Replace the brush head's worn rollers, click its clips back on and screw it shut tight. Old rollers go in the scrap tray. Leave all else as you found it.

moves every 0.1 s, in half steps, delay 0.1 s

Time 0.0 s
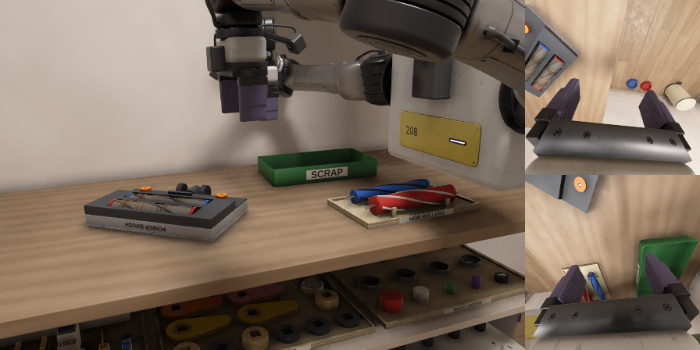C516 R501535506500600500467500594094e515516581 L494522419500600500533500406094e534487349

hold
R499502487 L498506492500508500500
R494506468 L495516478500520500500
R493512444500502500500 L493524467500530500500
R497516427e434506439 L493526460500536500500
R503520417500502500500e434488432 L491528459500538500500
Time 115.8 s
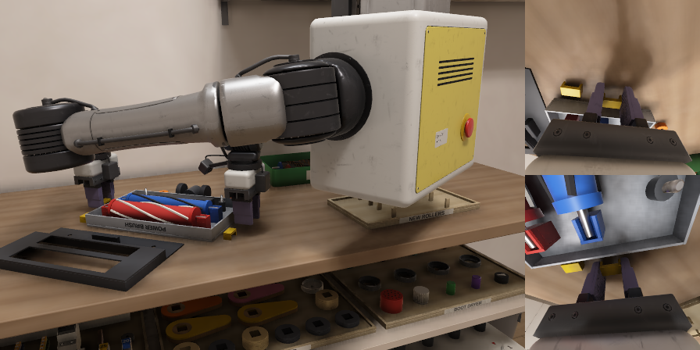C516 R492579464500600500535500594027e515528543 L405579495500600501534499594027e422525415

R459444509 L538444482
R431472515 L565474468e495484463
R434490515 L565494468498502499500
R453498510 L548498476
R474500507 L526502488
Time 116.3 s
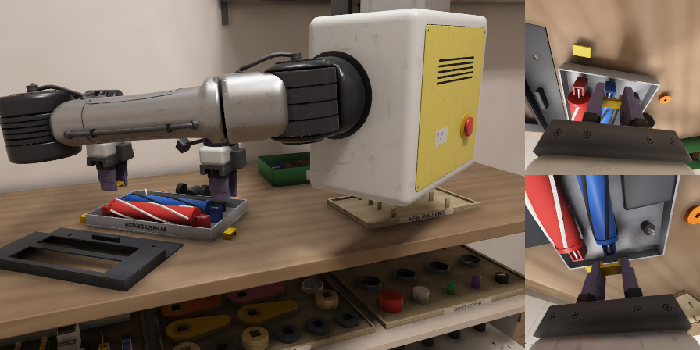C516 R478571467501600500535500594027e513523541 L418571489500600500535500594027e421522408

R491500504
hold
hold
R502516501 L500516500
R502530501 L501530498
R502532501 L503532499
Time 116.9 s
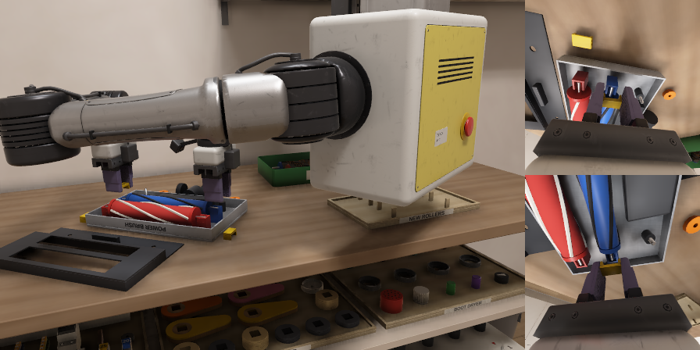C516 R477573468500600500535500594027e513525541 L419573489500600500535500594027e421523407

R501524498 L501524498
R500518500 L500518500
R500514500 L499514502
R500514500 L500514500
R500520500 L500520500
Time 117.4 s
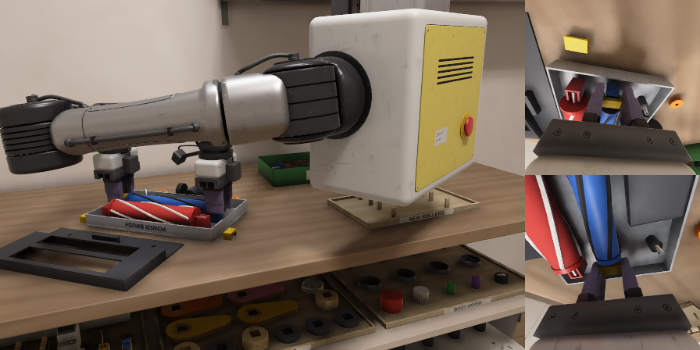C516 R477577468500600500535500594027e513527541 L419577489500600500535500594027e421525407

R500524500 L501524498
R502528501 L501528498
R500528500 L501530498
hold
hold
R500518500 L501520498
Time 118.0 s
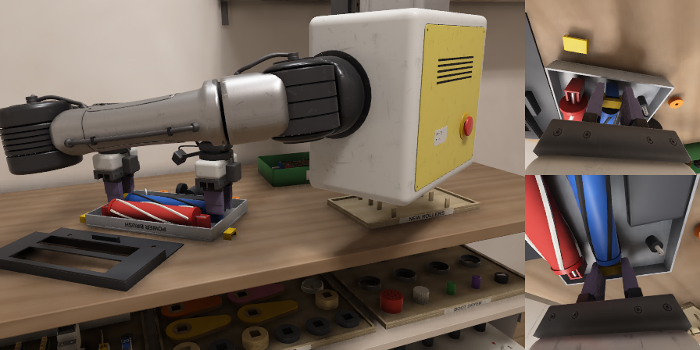C516 R477578468500600500535500594027e513527541 L419577489501600501535499594027e421525407

R500510500 L501512498
R500508500 L500502500
L500494500
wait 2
R500502500 L500500500
R500496500 L500504500
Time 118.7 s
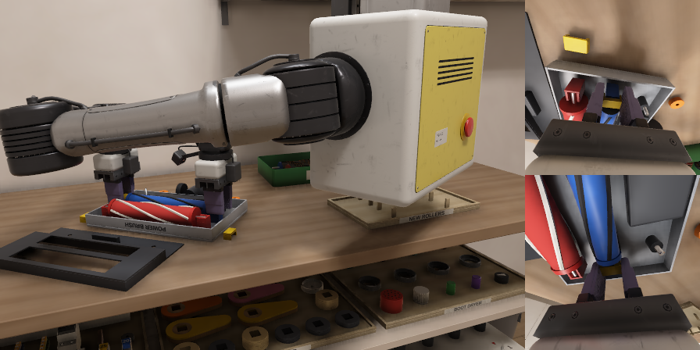C516 R477578468500600500535500594027e513527541 L419578489500600500535500594027e421525407

R500494500 L500506500
hold
hold
R500494500500500500512 L500506500500500500512
hold
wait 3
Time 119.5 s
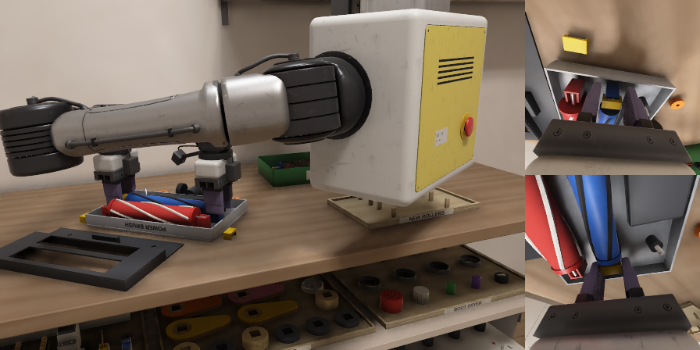C516 R477577468500600500535500594034e513527541 L419578489500600500535500594039e421526407

hold
R500494500 L500492500
R500478500 L500472500
R505468489500500500504 L484460495500500500504
R516472468e486478481 L460462484e497476486
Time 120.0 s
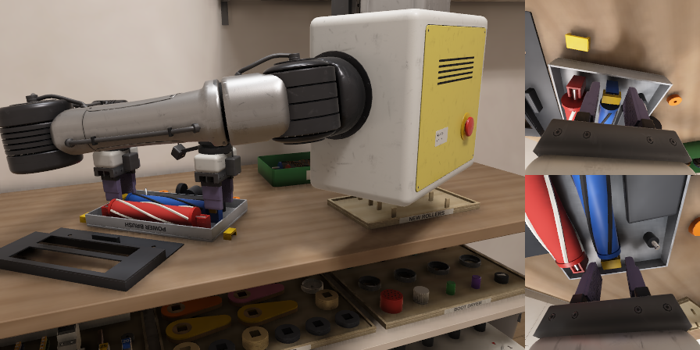C516 R478573467501600500535500594039e513525541 L418573489500600500535500594039e421524407

R527488446 L438480475500498500500e498480477
R533506433 L423504468
R530516438 L428518471
R524516456 L445516479
R514510474 L467508488
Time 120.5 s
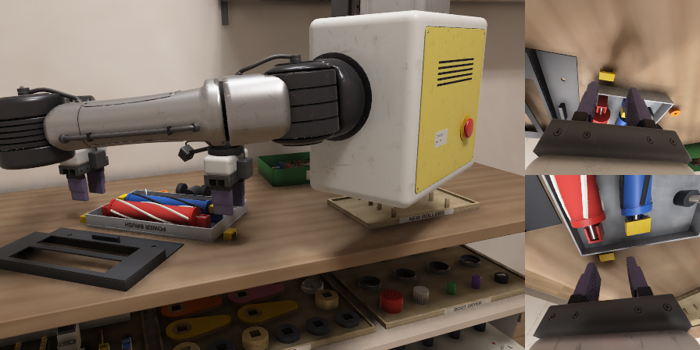C516 R485573452500600500535500594043e508525531 L401573482500600500534500594043e421522402

R506504490 L488504497
hold
hold
hold
R498516499 L500516500
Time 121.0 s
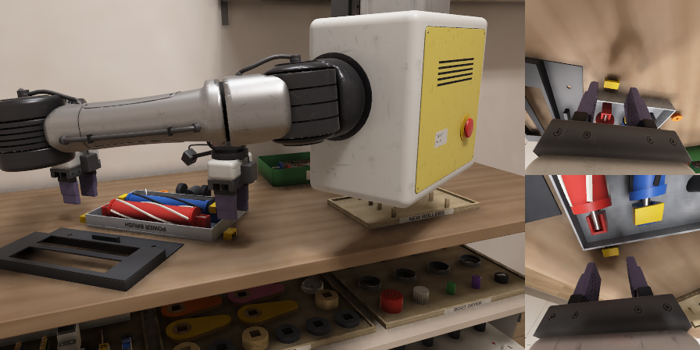C516 R486574451501600500535500594043e507525530 L400574481500600500534500594043e421522402

R498534499 L500534500
R499546497 L502546501
R501546498 L502548501
R500536500 L502538501
R500524500 L500524500
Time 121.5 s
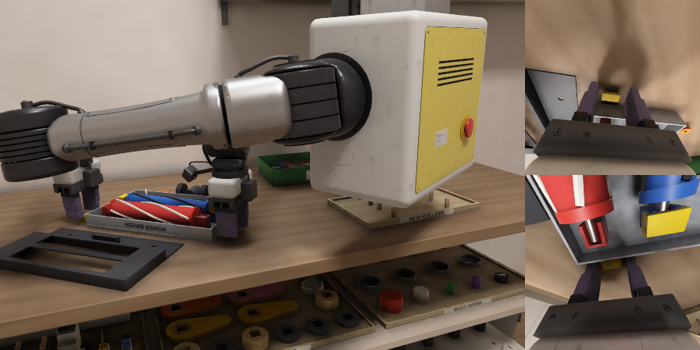C516 R486584451501600500535500594043e508531529 L400584481500600500534500594043e422527403

R498512499 L498510499
hold
R500500500
R502500501500500500460 L500500500500500500460
R502500501500500500460 L500500500500500500460
R500500500500500500460 L500500500500500500460
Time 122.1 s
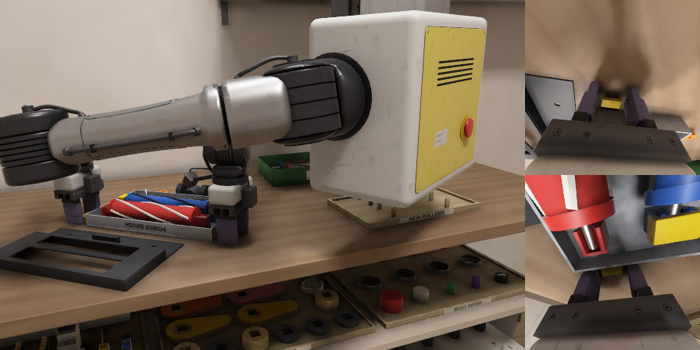C516 R486585451501600500535500594043e508532529 L400585481500600500534500594043e422528403

hold
R500500500500500500462 L500500500500500500463
R500500500
hold
hold
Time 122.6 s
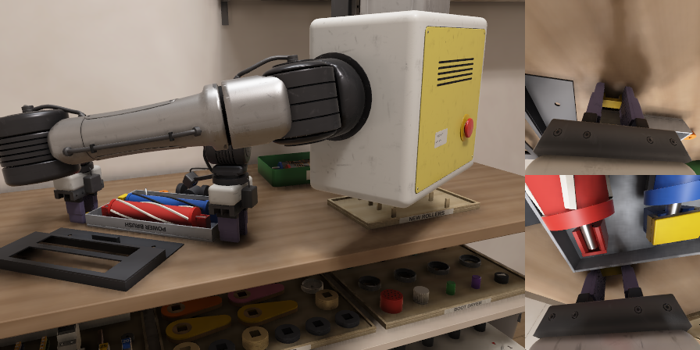C516 R486585451500600500535500594027e508532529 L400585481500600500534500594027e422528403

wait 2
R500486500 L500486500
R500468500 L500466500
R497444501 L500440500
R492430502 L509426496e496462491
R465444511 L540444485
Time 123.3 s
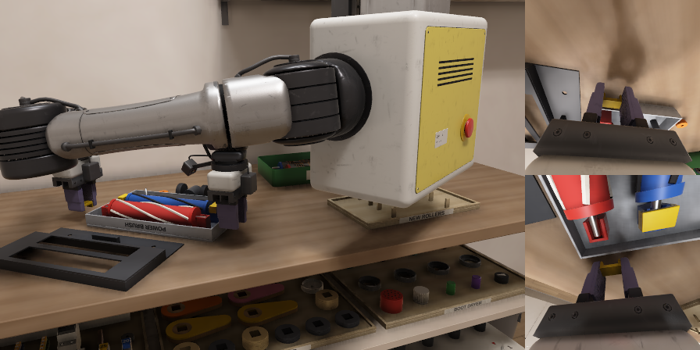C516 R485575451500600500535500594027e507526530 L401574481500600501534499594027e421523402

R439470518 L567472474
R440488516 L568494472
R455496511 L551500480
R474500507 L525502490
L507500497
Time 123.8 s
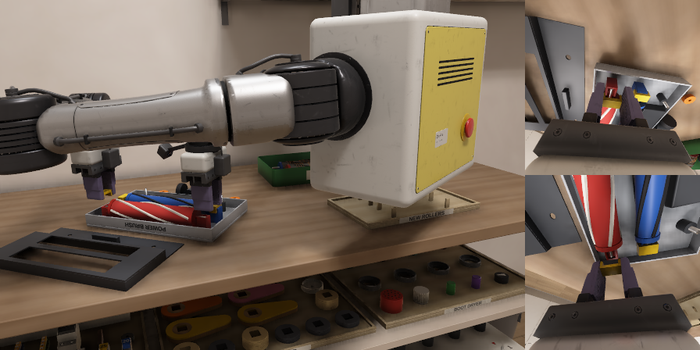C516 R473571454501600500535500594027e507524529 L414571476500600501534500594027e421521394

hold
hold
R500516500 L503516499
R500530500 L503530499
R503532499 L503532499
R503524499 L503524499
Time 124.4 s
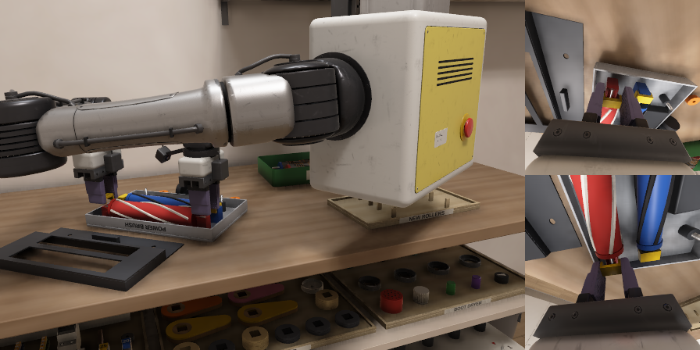C516 R472575454501600500535500594027e507526529 L415575476500600500534500594027e422524394

R500518500 L500518500
R497514501 L500514500
R500514500e500500500 L501514498
R500520500 L501518498
R500524500 L501524498
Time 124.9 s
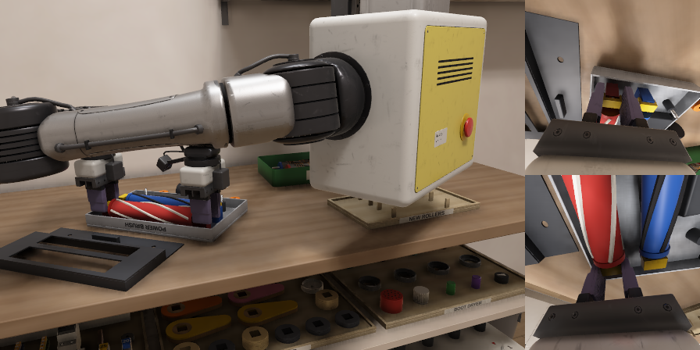C516 R472577454500600500535500594027e507526529 L415577476500600501534499594027e422524394

R502528501 L501528498
R503530499 L500528500
R500528500
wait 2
R500518500 L500520500
R500510500 L500510500
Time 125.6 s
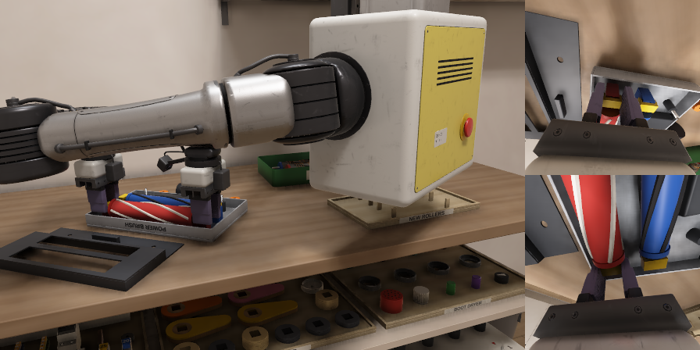C516 R473578454500600500535500594027e507527529 L415578476501600501534499594027e422525394

R500508500 L500502500
L500496500
hold
L500494500
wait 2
R500502500 L500502500
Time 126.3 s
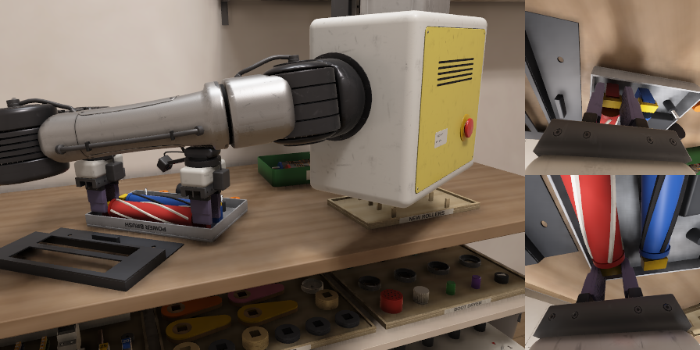C516 R473578454500600500535500594027e507527529 L415578476500600500534500594027e422525394

R500496500 L500506500e500498500
R500494500 L500508500e500498500
Le500500500
hold
hold
R500494500500500500512 L500508500500500500512
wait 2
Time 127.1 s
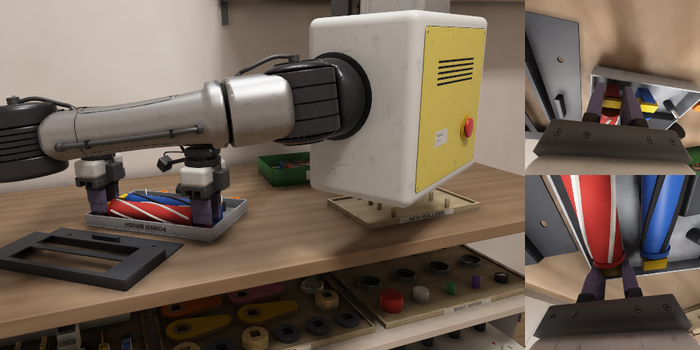C516 R473578454500600500535500594027e507527529 L415578476500600501534499594027e422524394

hold
R500500500
hold
R500500500 L501498498
R500482500 L501478498
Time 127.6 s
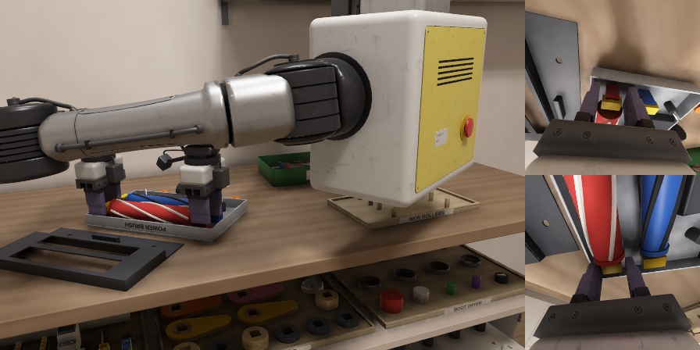C516 R473577454500600500535500594039e507526529 L415578476500600500534500594039e422525394

R503462502 L498456496500500500489
R520452517 L491452473
R540456535 L487462446
R558472551 L481488422
R569488559 L481510412
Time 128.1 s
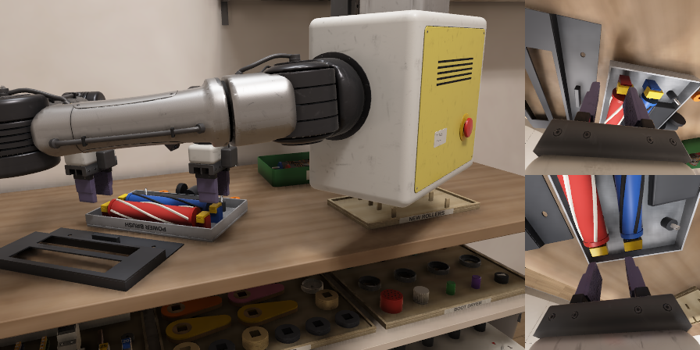C516 R480566461500600500535500594039e510521537 L412569465500600501534499594030e423521384

R576496563 L483518423
R577496566 L487514446
R576496567e556492569 L493508474
R574496566
R573496564
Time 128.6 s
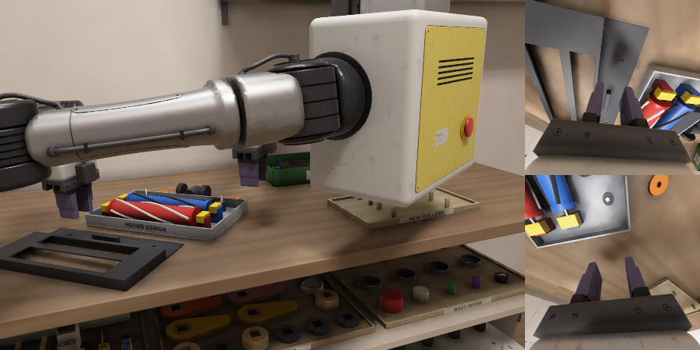C516 R500565478500600499535501594039e525520556 L409572453500600501534499594028e426521373

R570498561
R555498547
R537498531 L498500499
R518500516
hold
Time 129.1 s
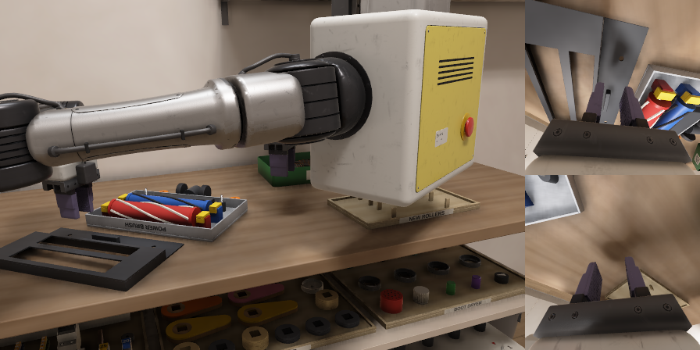C516 R512564489500600500535500594039e537520567 L409572453500600501534499594028e426521373

L500500500
hold
L503502499
L516508494
L535514487
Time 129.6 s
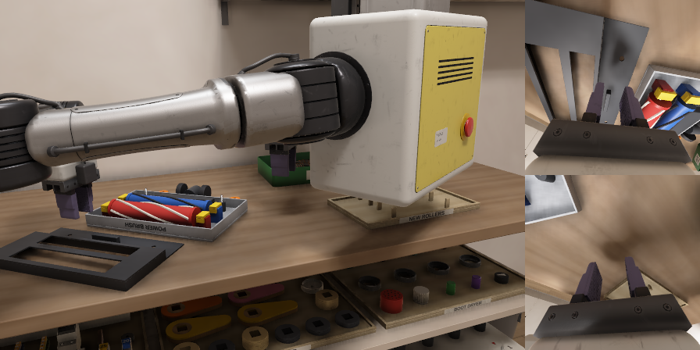C516 R512564489500600500535500594039e537520567 L411573452500600500534499594028e426521372

L554524478e509498475
L567532474
L553538480
L529542488
L511536498
